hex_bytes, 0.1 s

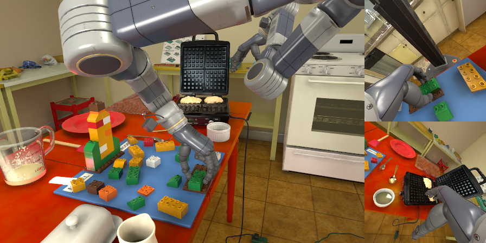R 242 173 989, 0 100 0, -79 0 62, 96, tips 15 -12 123, 21 106 124, 4 106 125, -13 107 122, -28 104 102. L 31 377 587, 0 100 0, -95 0 32, 32, tips 15 -24 124, 24 -71 125, 7 -71 125, -10 -42 56, -22 -42 51. Base. Camera 414, -1 35 94, 100 2 0

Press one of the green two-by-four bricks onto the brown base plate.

8007FB7FE80080080000080080080080080080080080080080080080080080080080281A7A18008008008468008008008008008007FE80D80080080080D80080080D800800800
